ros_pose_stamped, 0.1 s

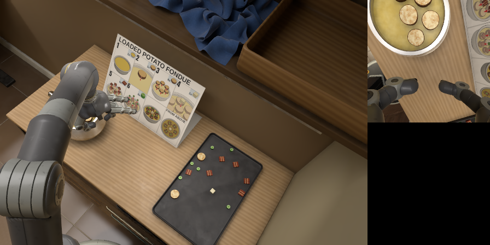R 435 430 952, 5 0 -100, 100 -8 5, 33, tips 0 -29 158, 30 125 157, 0 27 161, -30 124 157. Base. Camera 285 -141 1923, 36 35 -87, 79 -61 8
pose: {position: {x: 0.4351, y: 0.4304, z: 0.9523}, orientation: {x: 0.733, y: 0.680, z: 0.019, w: 0.019}}
gripper: {position: 0.0329}
thumb: {thumb_x: 0.0000, thumb_y: -0.0293, thumb_z: 0.1579}
index: {index_x: 0.0303, index_y: 0.1249, index_z: 0.1567}
middle: {middle_x: 0.0000, middle_y: 0.0269, middle_z: 0.1606}
ring: {ring_x: -0.0303, ring_y: 0.1244, ring_z: 0.1569}
base: {forward: 0.0000, left: 0.0000, turn_left: 0.000}

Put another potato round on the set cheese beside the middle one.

pose: {position: {x: 0.4500, y: 0.3714, z: 0.9487}, orientation: {x: 0.738, y: 0.674, z: 0.015, w: 0.020}}
thumb: {thumb_x: 0.0000, thumb_y: -0.0294, thumb_z: 0.1578}
index: {index_x: 0.0303, index_y: 0.1248, index_z: 0.1569}
middle: {middle_x: 0.0000, middle_y: 0.0265, middle_z: 0.1605}
ring: {ring_x: -0.0303, ring_y: 0.1245, ring_z: 0.1569}
base: {forward: 0.0001, left: 0.0000, turn_left: 0.000}
